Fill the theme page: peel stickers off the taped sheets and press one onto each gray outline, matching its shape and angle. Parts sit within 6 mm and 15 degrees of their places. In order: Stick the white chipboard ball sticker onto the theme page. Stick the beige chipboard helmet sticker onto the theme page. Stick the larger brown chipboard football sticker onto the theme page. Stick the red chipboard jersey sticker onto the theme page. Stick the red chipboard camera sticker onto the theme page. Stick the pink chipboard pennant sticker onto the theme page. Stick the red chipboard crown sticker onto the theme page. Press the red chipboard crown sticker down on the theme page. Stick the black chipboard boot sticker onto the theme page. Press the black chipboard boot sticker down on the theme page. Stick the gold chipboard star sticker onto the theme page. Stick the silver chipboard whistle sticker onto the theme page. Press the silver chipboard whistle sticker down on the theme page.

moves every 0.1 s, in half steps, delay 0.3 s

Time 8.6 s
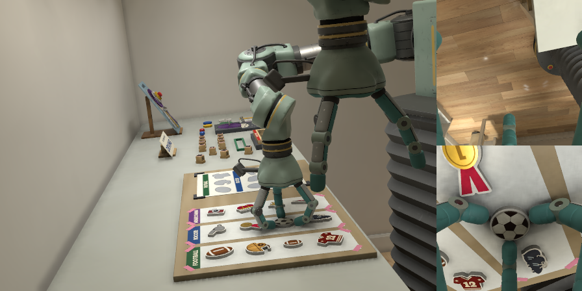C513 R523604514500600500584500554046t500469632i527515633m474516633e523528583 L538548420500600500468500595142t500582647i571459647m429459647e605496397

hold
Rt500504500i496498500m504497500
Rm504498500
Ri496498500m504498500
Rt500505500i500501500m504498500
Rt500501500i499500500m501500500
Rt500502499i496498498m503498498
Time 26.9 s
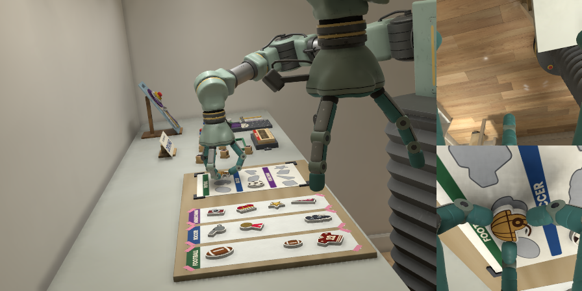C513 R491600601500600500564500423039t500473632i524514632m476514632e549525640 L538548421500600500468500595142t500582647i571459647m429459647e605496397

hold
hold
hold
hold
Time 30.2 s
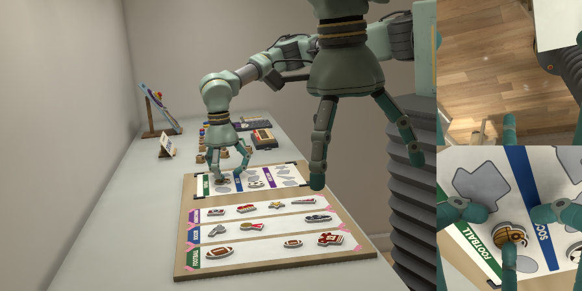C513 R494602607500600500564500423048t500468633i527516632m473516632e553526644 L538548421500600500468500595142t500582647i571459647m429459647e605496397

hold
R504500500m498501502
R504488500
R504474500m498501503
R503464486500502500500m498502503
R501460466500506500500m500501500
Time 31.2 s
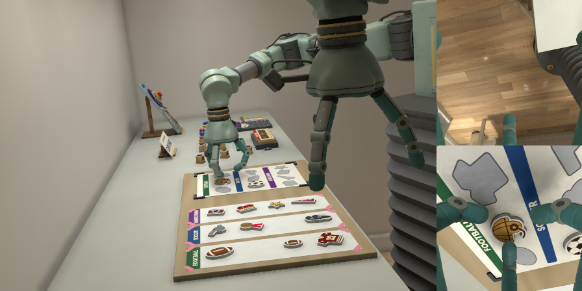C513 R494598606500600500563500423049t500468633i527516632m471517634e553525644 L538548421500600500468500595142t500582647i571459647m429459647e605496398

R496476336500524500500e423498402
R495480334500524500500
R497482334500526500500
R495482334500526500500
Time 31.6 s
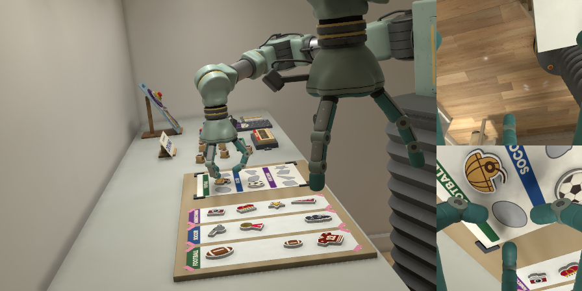C513 R493594588500600500556500417048t500468633i527516632m472516633e545524635 L538548421500600500468500595142t500582647i571459647m429459647e605496398

R495484334500524500500
R495486334500524500500
R495488334500524500500
R495490334498524502500
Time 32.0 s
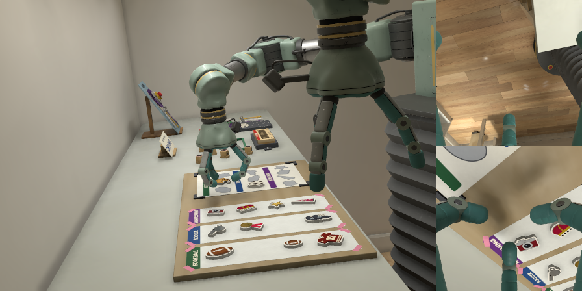C513 R492591559500600500542500409048t500468633i527516632m472516633e533524619 L538548421500600500468500595142t500582647i571459647m429459647e605496397

R495492334498524502500
R496494336498524502500
R496494336500524500500
R496494336500526500500
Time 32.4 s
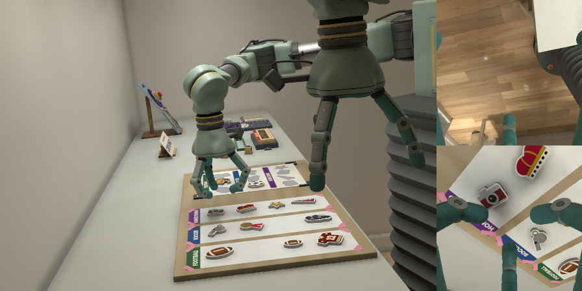C513 R491590533500600501530500405048t500468633i527516632m472516633e525525597 L538548420500600500468500595142t500582647i571459647m429459647e605496397

R498494340500524500500
R497496348498524502500
R499500374498518502500
R500506406498514502500
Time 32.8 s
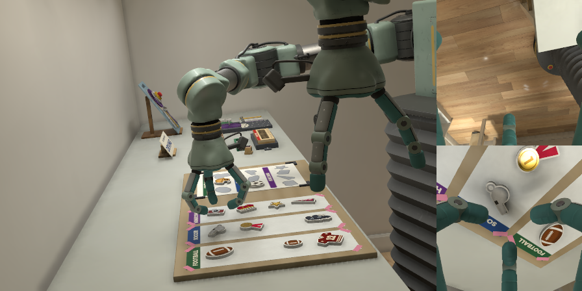C513 R489589507501600501517501401048t500468633i527516632m472516633e523526572 L538548420500600500468500595142t500582647i571459647m429459647e605496397

R501514444
R502520474
R501518494
hold
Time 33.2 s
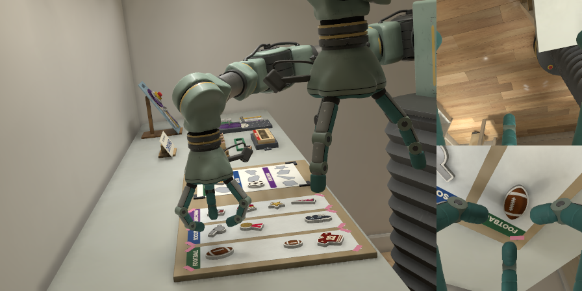C513 R489590488501600500508500400048t500468633i527516632m472516633e528526547 L538548420500600500468500595142t500582647i571459647m429459647e605496397

hold
hold
hold
hold
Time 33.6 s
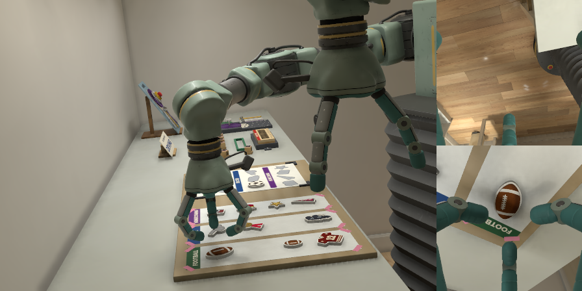C513 R489593484500600500506500400048t500468633i527516632m472516633e530528542 L538548420500600500468500595142t500582647i571459647m429459647e605496397

hold
R503498508
hold
R505496508
R505496506
hold
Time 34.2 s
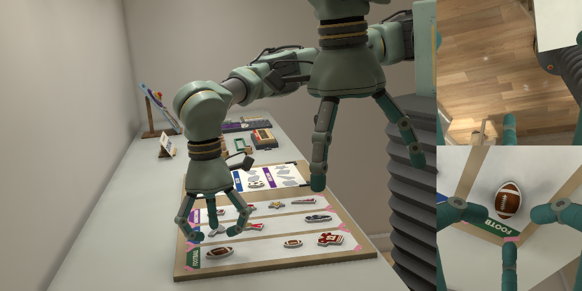C513 R489593484500600500506500400048t500468633i527516632m472516633e530528542 L538548420500600500468500595142t500582647i571459647m429459647e605496397

hold
R502510504500502500500
R500524504500504500500
R500538504
R500542504
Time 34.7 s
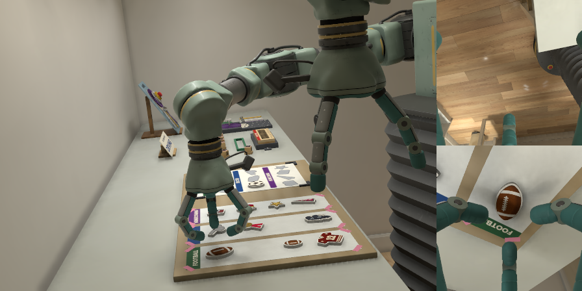C513 R489593485500600500506500400048t500468633i527516632m472516633e529528543 L538548420500600500468500595142t500582647i571459647m429459647e605496397

R500540502
R502534504
R502526504
R504520504
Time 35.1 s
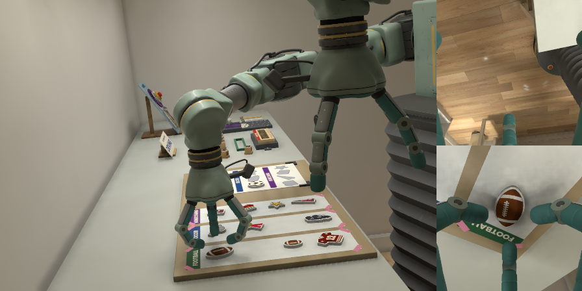C513 R488598485500600500505500400048t500468633i527516632m472516633e530531542 L538548420500600500468500595142t500582647i571459647m429459647e605496397

R504512504
hold
hold
hold
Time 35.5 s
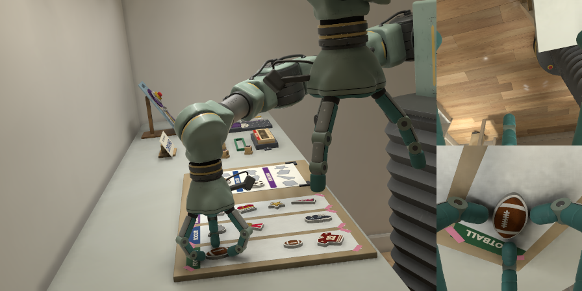C513 R488603485500600500505500400048t500468633i527516632m472516633e531534540 L538548420500600500468500595142t500582647i571459647m429459647e605496397

Rt500504500i496497500m504497500
hold
hold
Rt500503500i500500501m504498500
Rt500506500m504498500
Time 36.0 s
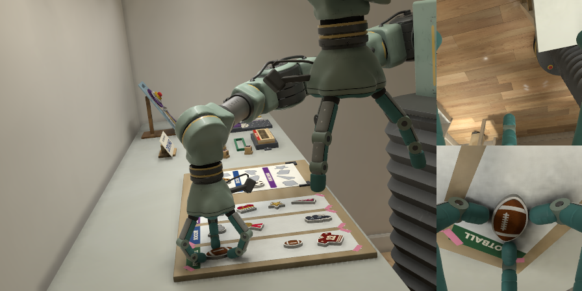C513 R488604485500600500505500400044t500470633i526515632m474515632e532535540 L538548420500600500468500595142t500582647i571459647m429459647e605496397

Ri501501500m500501500
Rt500501499i497498499m502499499
Rt500502498i493496497m505496497
Rt500504497i491494495m508494495
Ri492495496m508495496
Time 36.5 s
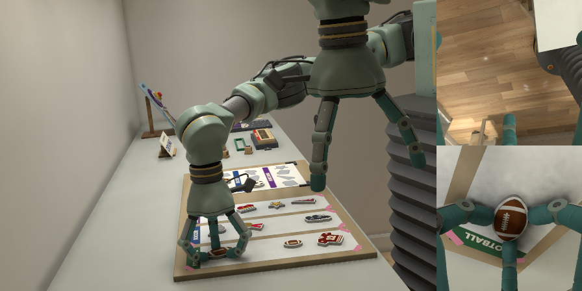C513 R488604485500600500504500400039t500475633i525515633m476514633e532535540 L538548420500600500468500595142t500582647i571459647m429459647e605496397

Rm507496497
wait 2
R502492504
R502486504
R502476504
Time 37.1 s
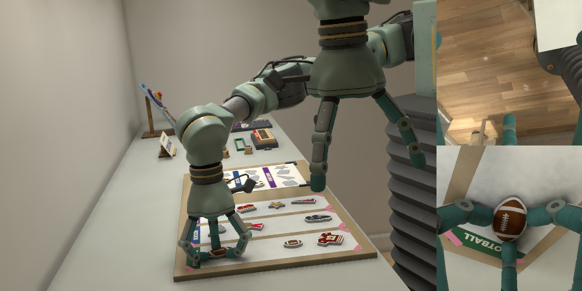C513 R488604485500600500505500400037t500474632i524514632m477513632e532535540 L538548420500600500468500595142t500582647i571459647m429459647e605496397

R505466508
R506456522500492500500
R506450544500482500500
R505448582500464500500
R508452618500448500500
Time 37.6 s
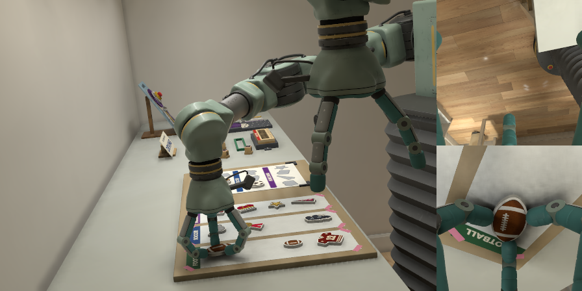C513 R488602485500600500505500400037t500474632i524514632m477513632e531533541 L538548420500600500468500595142t500582647i571459647m429459647e605496397

R509458648500434500500
R510462664500424500500
R511466670500420498500
R513470672500418498500
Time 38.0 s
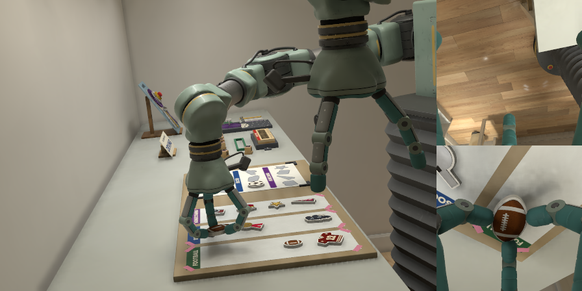C513 R488594494500600500519500402037t500474632i524514632m477513632e526529554 L538548420500600500468500595142t500582647i571459647m429459647e605496397

R513476672500418498500
R511480672500420498500
R511484672502420500500
R511486672500420500500
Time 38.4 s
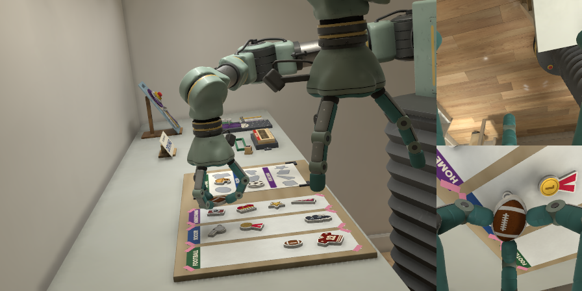C513 R489589516499600500553500415037t500474632i524514632m477513632e523523582 L538548420500600500468500595142t500582647i571459647m429459647e605496397

R511488672502418500500
R511490670500418498500
R510492664500422500500
R509496652500426500500
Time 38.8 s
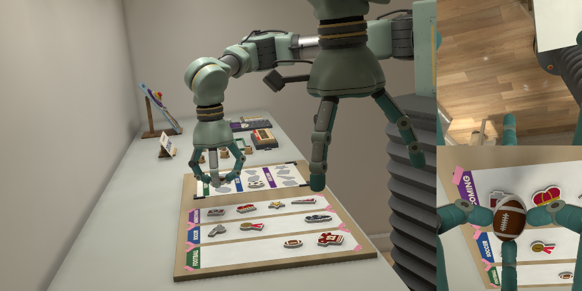C513 R491586546499600500587500450037t500474632i524514632m477513632e528519606 L538548420500600500468500595142t500582647i571459647m429459647e605496397

R509502624500440500500
R506508592502454500500
R505514554
R504520528502486500500
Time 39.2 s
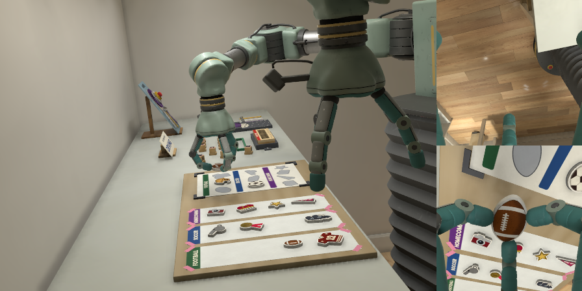C513 R492585572500600499600500490037t500474632i524514632m477513632e538516626 L538548421500600500468500595142t500582647i571459647m429459647e605496397

R503516508
R502510502
hold
hold
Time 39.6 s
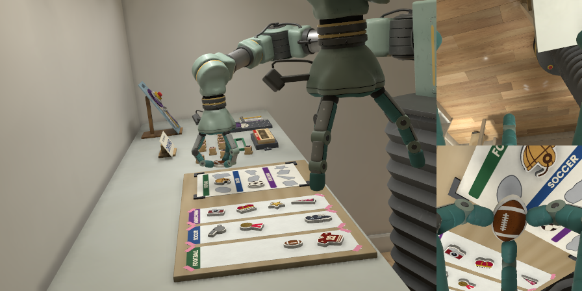C513 R493588584500600500599500510037t500474632i524514632m477513632e543517633 L538548421500600500468500595142t500582647i571459647m429459647e605496397

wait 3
R502496498
R502496496
hold
R502496496
hold
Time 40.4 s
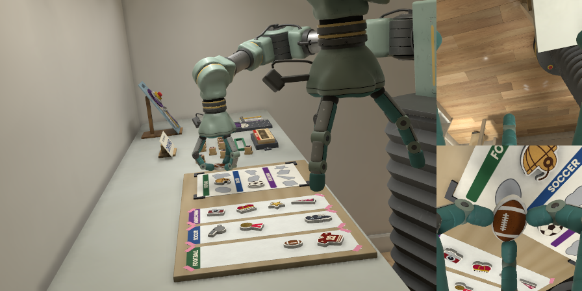C513 R493589584500600500599500511037t500474632i524514632m477513632e543517633 L538548421500600500468500595142t500582647i571459647m429459647e605496397

hold
hold
R502518500
R502538500
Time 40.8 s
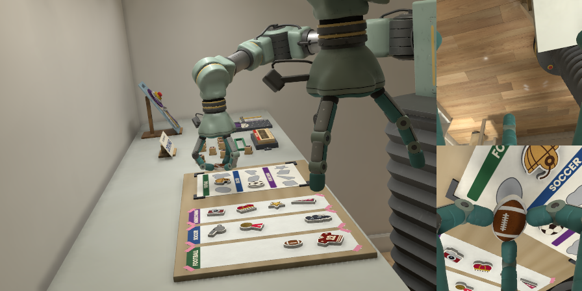C513 R493589584500600500599500511037t500474632i524514632m477513632e542517633 L538548421500600500468500595142t500582647i571459647m429459647e605496397

R502556502
R502562502
R504554502
R504544500
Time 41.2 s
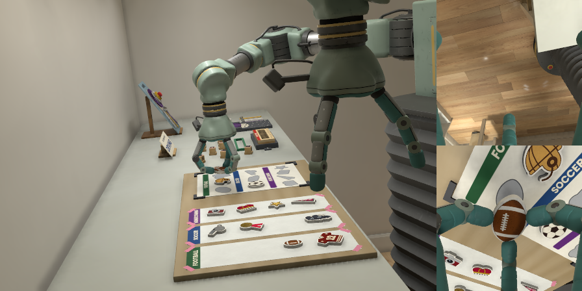C513 R493591584500600500599500511037t500474632i524514632m477513632e542518633 L538548421500600500468500595142t500582647i571459647m429459647e605496397

R504530500
R502520500
hold
hold
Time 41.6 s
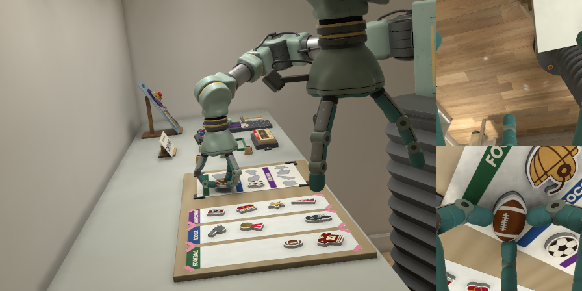C513 R493601584500600500599500511037t500474632i524514632m477513632e541523632 L538548421500600500468500595142t500582647i571459647m429459647e605496397

hold
R504498500
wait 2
Rt500506497i493495497m507497497
Rt500504498i495496498m505497498
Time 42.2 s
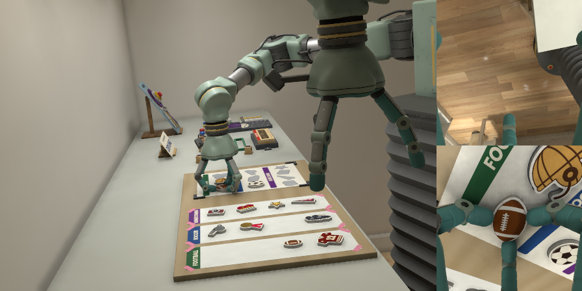C513 R493604584500600500599500511037t500474632i524514632m477513632e541524631 L538548421500600500468500595142t500582647i571459647m429459647e605496397

Rt500501499i498499499m502499499
Rt500499500i500501500m499500500
Rt500498500i502501500m498501500
Rt500497500i503502500m497502500
Rt500497500i503502501
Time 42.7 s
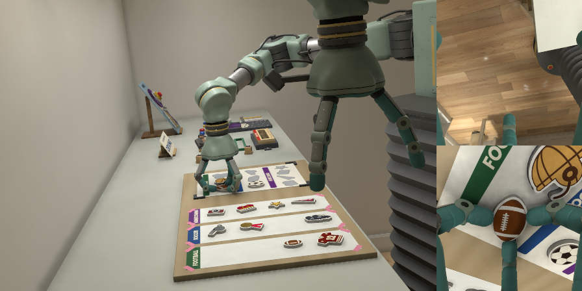C513 R493604584500600500599500511038t500474632i524514632m477513632e541524631 L538548421500600500468500595142t500582647i571459647m429459647e605496397

Ri502501501m498501500
hold
Rt500499500
Ri502501501
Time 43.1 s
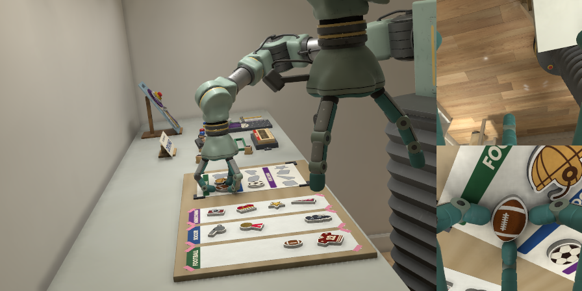C513 R493604584500600500599500511045t500470632i526516632m474515632e541524631 L538548421500600500468500595142t500582647i571459647m429459647e605496397

R502496500
R502484500
R504472500
R518468500i500500499
R532476503m499501500
R539490505t500499500
R537502505
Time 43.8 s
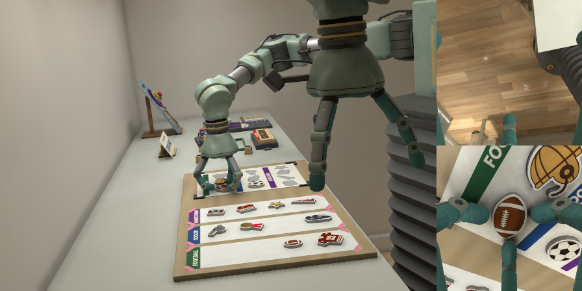C513 R493602584500600500599500511047t500469632i528516633m474515632e541524632 L538548421500600500468500595142t500582647i571459647m429459647e605496397

R524512502
R514518501
hold
hold
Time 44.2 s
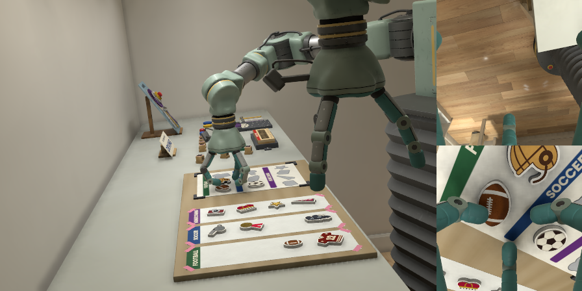C513 R498600584500600500599500511048t500468632i527516632m473516632e544523635 L538548421500600500468500595142t500582647i571459647m429459647e605496397

hold
R504500500
Rt500500501
hold
R504492500t500500502
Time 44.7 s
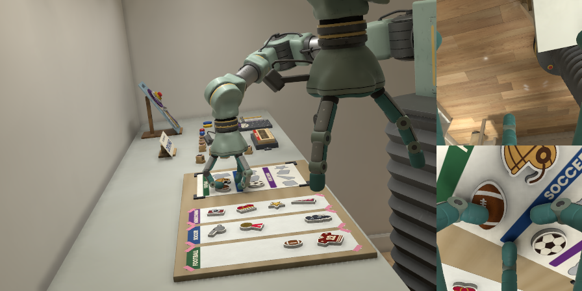C513 R499602584500600500599500511048t500468632i527516632m473516632e544524635 L538548421500600500468500595142t500582647i571459647m429459647e605496397

R504478500t500499502
R507466489
R514458473500504500500
R527460441500508500500t500500499
R544464406500514500500
R557466373500518500500e452488438
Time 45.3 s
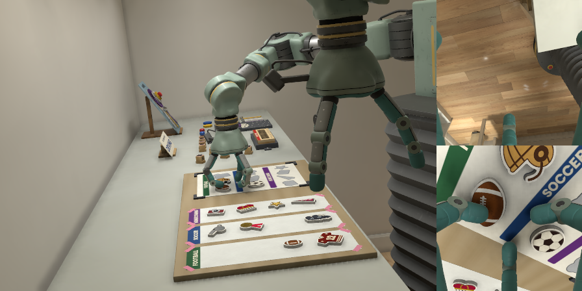C513 R499600584500600500599500511048t500468634i527516632m473516632e545523636 L538548421500600500468500595142t500582647i571459647m429459647e605496397

R567470350500522500500
R572474339500524500500
R576478335500524500500
R578482333500526500500
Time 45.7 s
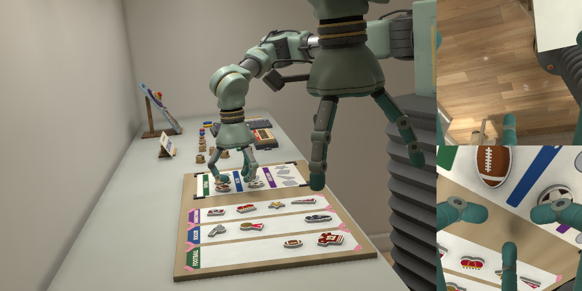C513 R504595573500600500600500505048t500468633i527516632m473516632e541521631 L538548421500600500468500595142t500582647i571459647m429459647e605496397

R578484333500526500500
R578486333500526500500
R576488333498526500500
R576490335498526500500
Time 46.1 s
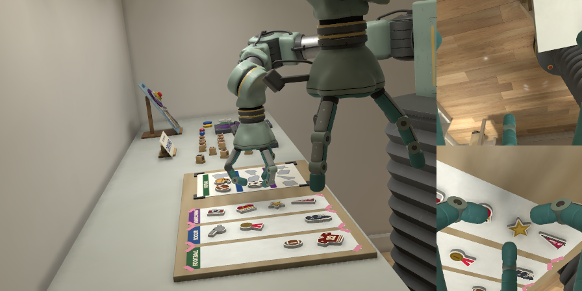C513 R515591547500600501600501492048t500468633i527516632m473516632e531521615 L538548420500600500468500595142t500582647i571459647m429459647e605496398

R576492335498526498500
R574494337498524500500
R573496343500524500500
R564500364500520500500
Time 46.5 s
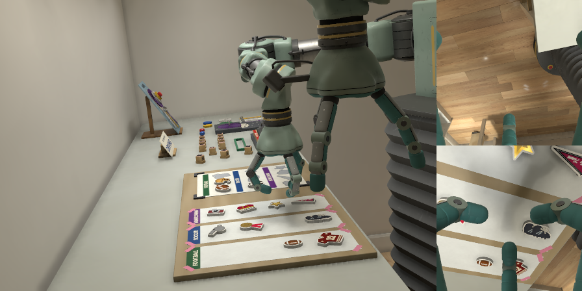C513 R527590521500600501598501478048t500468633i527516632m473516632e524523591 L538548420500600500468500595142t500582647i571459647m429459647e605496397

R551504395500516500500
R534510431498510500500
R519518464
R509520487
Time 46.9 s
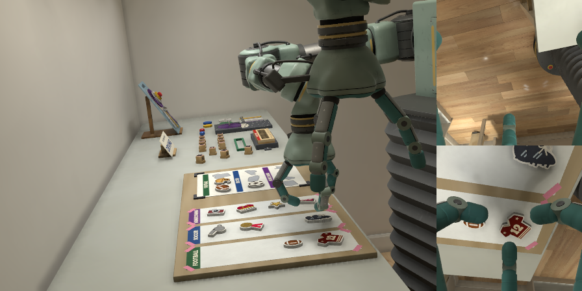C513 R538589496500600501594500466048t500468633i527516632m473516632e524526564 L538548420500600500468500595142t500582647i571459647m429459647e605496397

hold
hold
R500500502
hold
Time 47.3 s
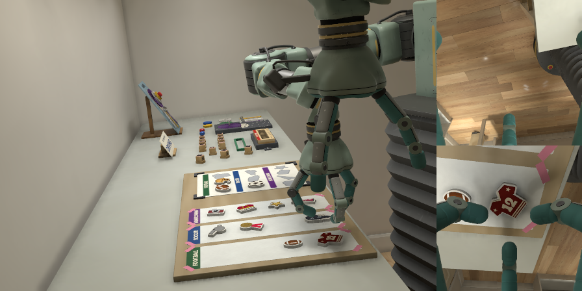C513 R542592487500600501592500462048t500468633i527516632m473516632e526529555 L538548420500600500468500595142t500582647i571459647m429459647e605496398

hold
hold
hold
R501498506
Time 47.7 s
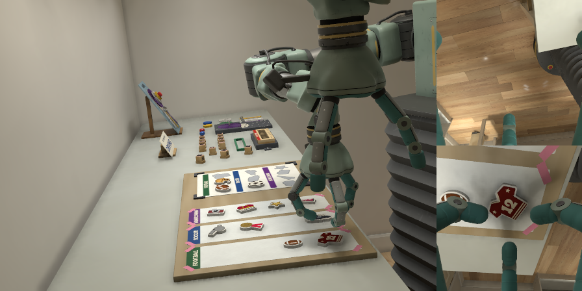C513 R542593486500600500592500462048t500468633i527516632m473516632e526529555 L538548420500600500468500595142t500582647i571459647m429459647e605496397

R501498508
hold
hold
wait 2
R500510500500502500500
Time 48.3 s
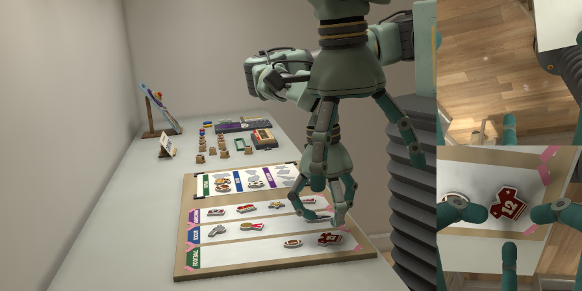C513 R542593487500600500592500462048t500468633i527516632m473516632e526530555 L538548420500600500468500595142t500582647i571459647m429459647e605496397

R498524500
R498538500
R500542500
R502540502
R502534502
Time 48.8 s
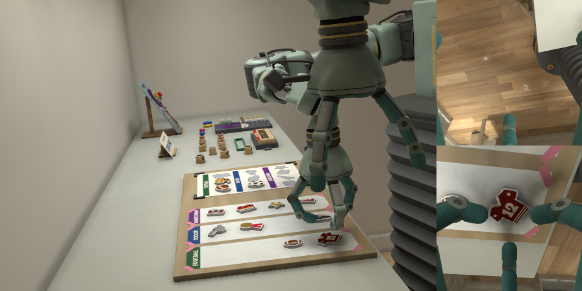C513 R541594487500600500592500461048t500468633i527516632m473516632e526530555 L538548420500600500468500595142t500582647i571459647m429459647e605496397

R500528502
R500520502
R500512502
hold
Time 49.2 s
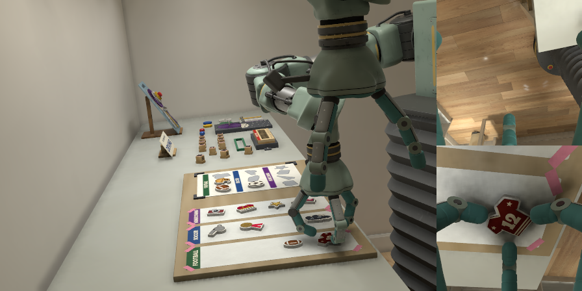C513 R541601487500600500592500461048t500468633i527516632m473516632e527535555 L538548420500600500468500595142t500582647i571459647m429459647e605496397

hold
Ri500500501m500500501
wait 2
Rt500505500i496497500m504498500
Ri500499500
